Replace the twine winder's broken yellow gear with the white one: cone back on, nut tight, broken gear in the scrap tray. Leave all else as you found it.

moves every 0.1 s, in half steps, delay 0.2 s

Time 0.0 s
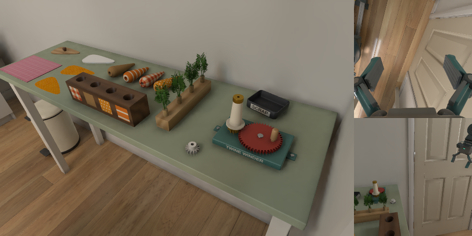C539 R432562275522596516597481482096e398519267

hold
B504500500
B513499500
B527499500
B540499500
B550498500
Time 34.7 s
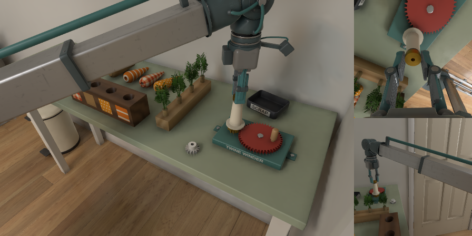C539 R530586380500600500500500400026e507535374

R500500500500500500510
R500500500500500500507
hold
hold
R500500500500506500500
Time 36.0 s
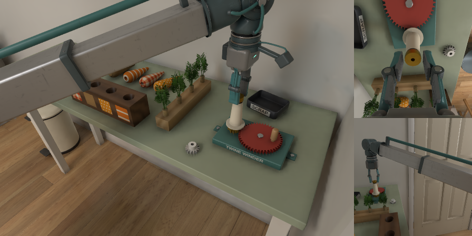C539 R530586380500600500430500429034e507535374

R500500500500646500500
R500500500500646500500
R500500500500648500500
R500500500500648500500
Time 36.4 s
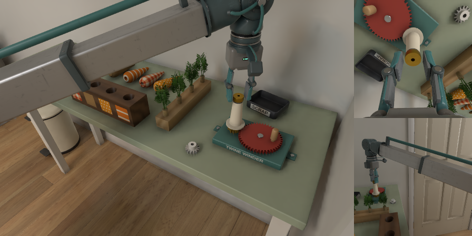C539 R530586380500600500400500504034e507535374

R500500500500648500500
R500500500500648500500
R500500500500648500500
R500500500501648501500
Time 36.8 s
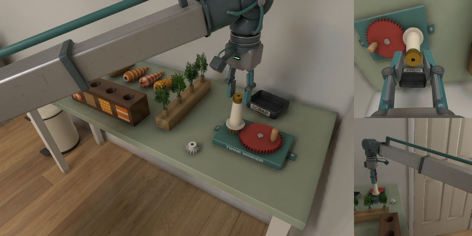C539 R530586380500600500436500576034e507535374

R500500500501648501500
R500500500500646500500
R500500500500646500500
R500500500500648500500
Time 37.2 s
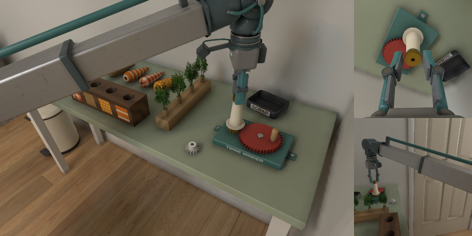C539 R530586380500600500513500599034e507534374

R500500500500648500500
R500500500500648500500
R500500500500648500500
R500500500500648500500
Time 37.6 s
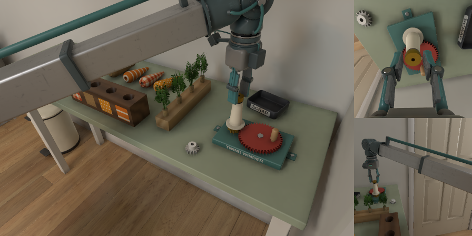C539 R531586380500600500582500557034e507534374

R500500500500648500500
R500500500500646500500
R500500500500646500500
R500500500500640500500
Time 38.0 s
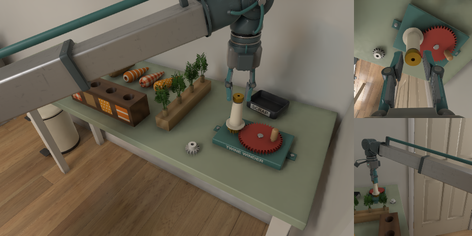C539 R530586380500600500597500478034e507534374

R500500500500602500500
R500500500500558500500
hold
R500500500500506500488
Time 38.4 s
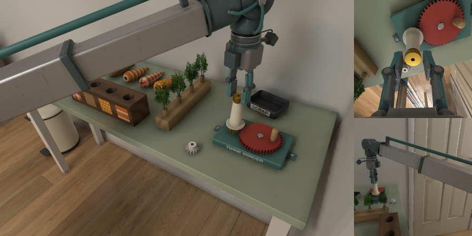C539 R530586380500600500555500416034e507534374

hold
hold
hold
hold
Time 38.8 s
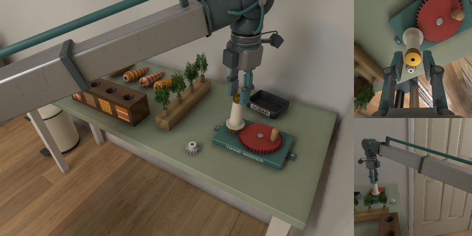C539 R531586380500600500546500411032e507534374

hold
R500500500500494500500
R500500500500460500500
R500500500500420500500
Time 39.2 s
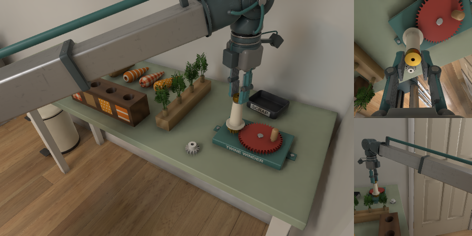C539 R530586380500600500547500411027e507534374

R500500500500390500500
R500498500500376500500
R500498500500372500500
R500498500500370500500
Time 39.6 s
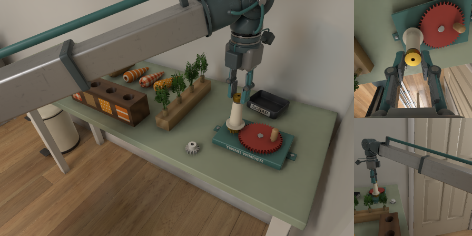C539 R530586380500600500574500432026e507534374

R500498500500370500500
R500498500500370500500
R500498500500370500500
R500498500500368500500
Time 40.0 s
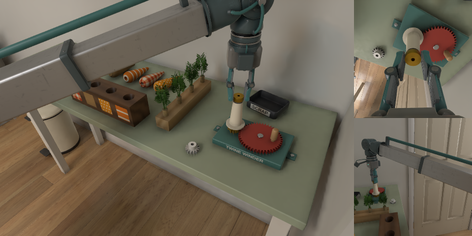C539 R531586380500600500600500498026e507534374

R500496500500364500500
R500496500500358500500
R500494500500354500500
R500492500500360500500
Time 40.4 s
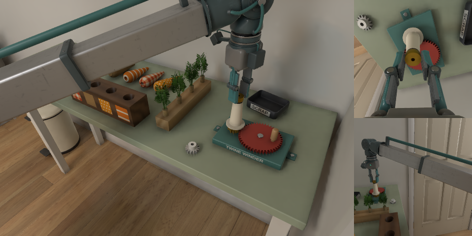C539 R531586380500600500575500566026e507534374

R500492500500398500500
hold
hold
hold
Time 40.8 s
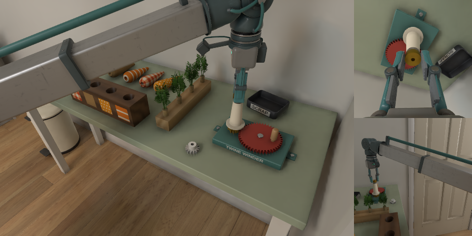C539 R531585380500600500509500600026e507534374

R499500499500498500500
hold
hold
R500500500
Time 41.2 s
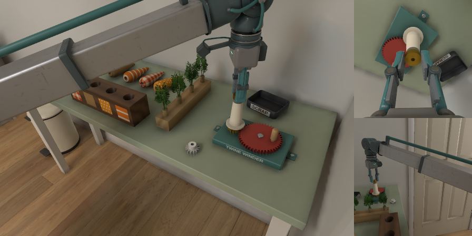C539 R530585380500600500499500600026e507534374

R499482501500506500500
R494452503500520500500
R483442506500548500500
R471458508500584500500
R461492510500612500500
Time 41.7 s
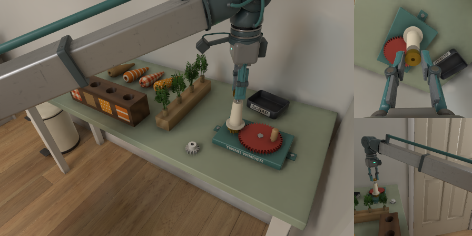C539 R530581381500600500505500600026e507531374

R455518511500628500500
R454530512500636500500
R454534512500638500500
R454536512500638500500
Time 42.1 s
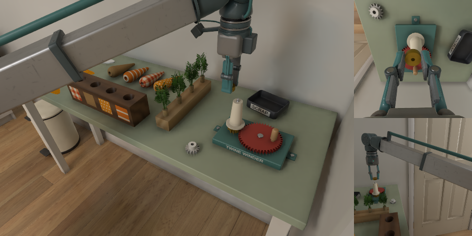C539 R524579382500600500561500579026e501528376

R452538514500638500500
R452538514500638500500
R452538514500640500500
R454542512501640499500
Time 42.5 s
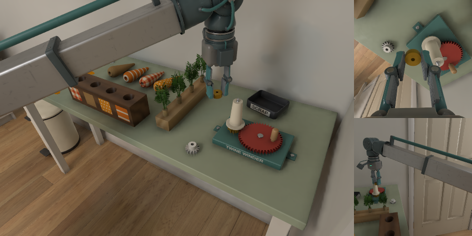C539 R516585384500600500599500513026e494533377

R454550512501640499500
R459570512500624500500
R468598509500598500500
R478614507500564500500
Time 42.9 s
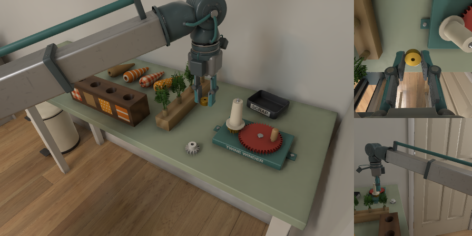C539 R509593386500600500579500439026e486540379

R489614503500534500500
R496594502
R499570501
R500544500500502500500
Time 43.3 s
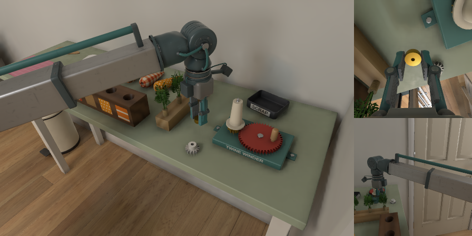C539 R505610387500600500553500415026e482555380

R500522500
hold
hold
hold
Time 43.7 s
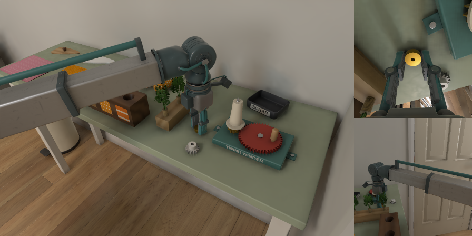C539 R505618387500600500552500414026e481563380

hold
R499500499500500500517
hold
hold
R500500500
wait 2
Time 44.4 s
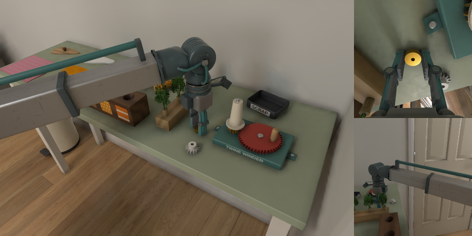C539 R505618387500600500552500414033e481563380

R503484500503500497500
R506452497504502493500
R511434491509502484503
R518434486516504474500
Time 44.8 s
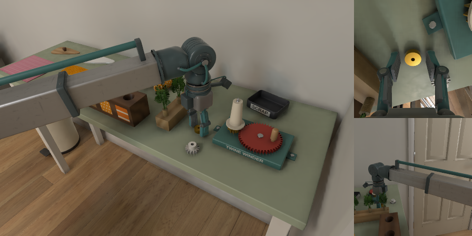C539 R505617387500600500552500414044e481563380

R522446482520506467505
R527456479522506461500
R527460479522506458500
R529462477522506458500
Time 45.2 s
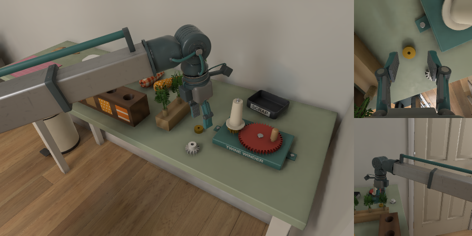C539 R508608385512599507550500413049e477555374

R527464479522506458503
R529462477522506458500
R529462477522506458500
R527462479521506457500
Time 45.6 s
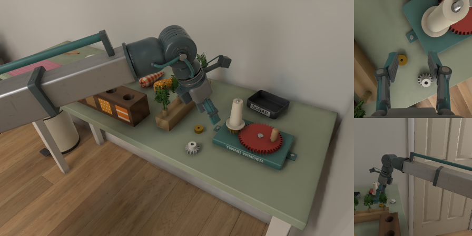C539 R512601382535592518547500412052e468553365

R532466480521506457500
R542476484519508458500
R552494493517506464496
R560516506510504474500
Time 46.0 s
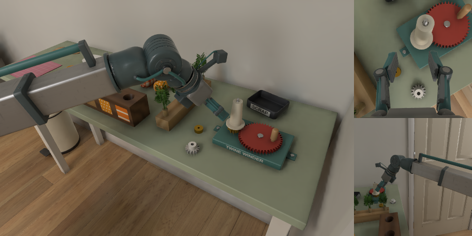C539 R517595379556578528544500410052e461555358

R556530513506502484500
R546532515
R530526511
hold
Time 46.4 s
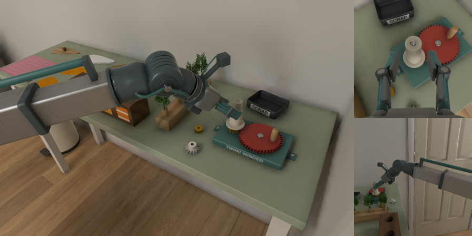C539 R526596379569565531542500409048e462562356

hold
hold
R500500500500500500475
hold
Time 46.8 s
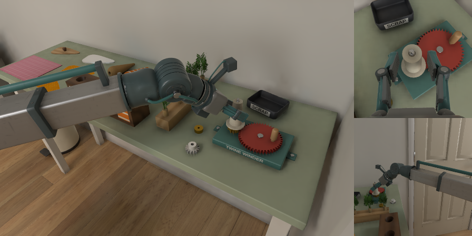C539 R530599380570564532541500409048e466565357

hold
hold
hold
hold
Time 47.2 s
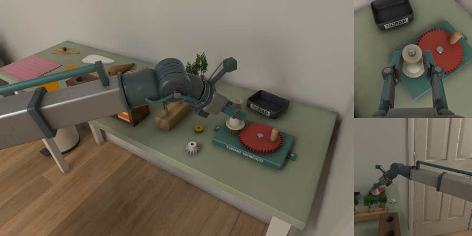C539 R530599380570564532541500409030e466565357

R500500500500500500492
hold
hold
hold
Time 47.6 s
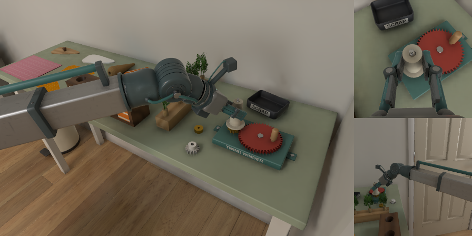C539 R530599380570564532541500409029e466565357

hold
R500466500
R500430500
R500392500
R500370500
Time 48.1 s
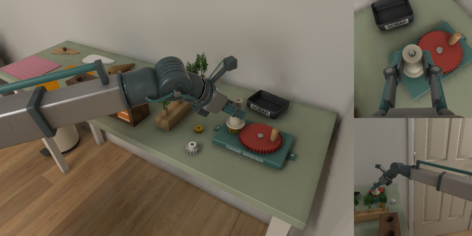C539 R530597380570564532541500409029e466564357

R500360500
R498358496
R489366476500502500500
R479380451500504500500
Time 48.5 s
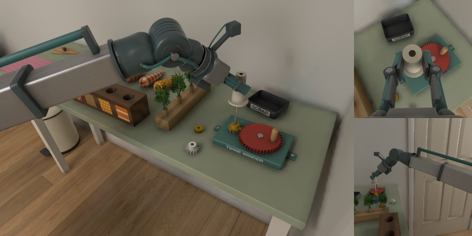C539 R530576380570564532541500409029e466547357

R467414418500506500500
R456454394500506500500
R452506386500506500500
R456548394500506500500
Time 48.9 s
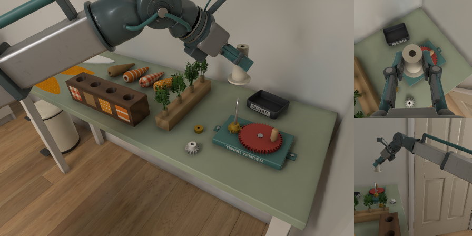C539 R526558371570565530539500408029e464530352

R468590425
R482618457
R492636482
R495642493
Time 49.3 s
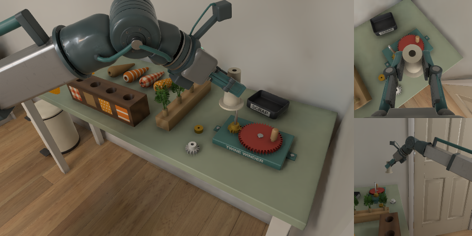C539 R520566355571564528537500407029e456534338

R497644497
R499642499
R500632500
R500614500
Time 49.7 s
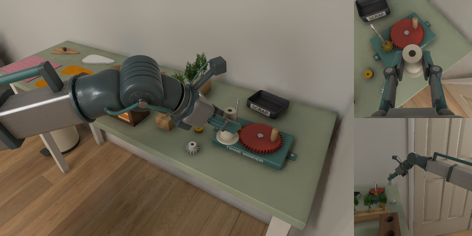C539 R519589354571564528537500407029e454554336

R499588499
R497562500
R497534500
hold
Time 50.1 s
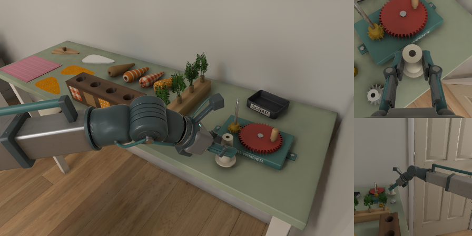C539 R519607354571564528537500407029e454571336

R500504500
hold
hold
R500500500500500500521
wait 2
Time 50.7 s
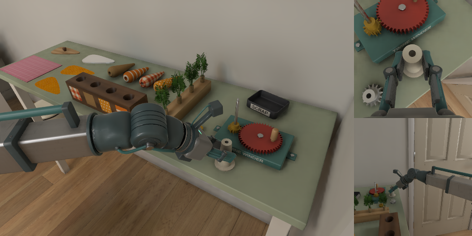C539 R519610354571564528537500407029e453574336

hold
hold
hold
R499484499
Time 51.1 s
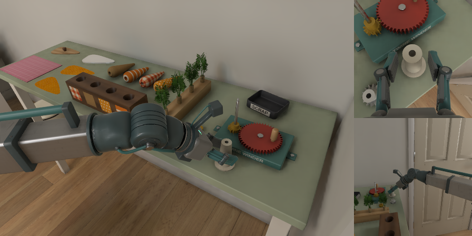C539 R519610354571564528537500407050e453574336

R491456498
R484422494
R477396493
R479388508500500500497
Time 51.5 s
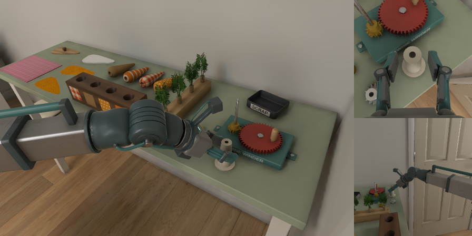C539 R518606354571564528537500407050e453572336

R489392536500498500500
R506416571500496500496
R524452598500494500500
R537494607500492500497
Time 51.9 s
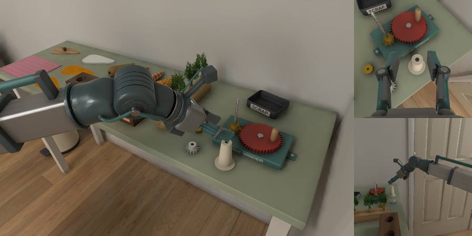C539 R515588356571564528537500407046e450558337

R546536604
R549570583500494500497
R547596559
R541600538
